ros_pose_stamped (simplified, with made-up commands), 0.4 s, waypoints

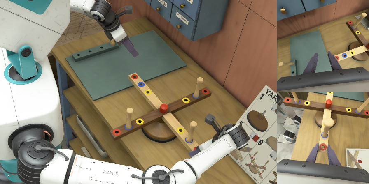R 594 -183 889, -9 45 -89, 98 20 0, 36. L 522 303 988, 52 -1 -85, 0 -100 1, 44. Base. Camera 49 -795 2002, 29 62 -73, 93 -36 7
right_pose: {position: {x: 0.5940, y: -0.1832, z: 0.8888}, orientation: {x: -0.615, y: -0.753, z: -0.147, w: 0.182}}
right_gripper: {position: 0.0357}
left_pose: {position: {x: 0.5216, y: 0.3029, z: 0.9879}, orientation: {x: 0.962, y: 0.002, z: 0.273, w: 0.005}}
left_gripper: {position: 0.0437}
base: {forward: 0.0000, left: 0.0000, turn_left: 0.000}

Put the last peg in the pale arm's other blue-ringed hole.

right_pose: {position: {x: 0.5940, y: -0.1832, z: 0.8887}, orientation: {x: -0.615, y: -0.753, z: -0.147, w: 0.182}}
right_gripper: {position: 0.0000}
left_pose: {position: {x: 0.5167, y: 0.4527, z: 0.9828}, orientation: {x: 0.950, y: 0.167, z: 0.260, w: -0.044}}
base: {forward: 0.0002, left: -0.0001, turn_left: 0.000}
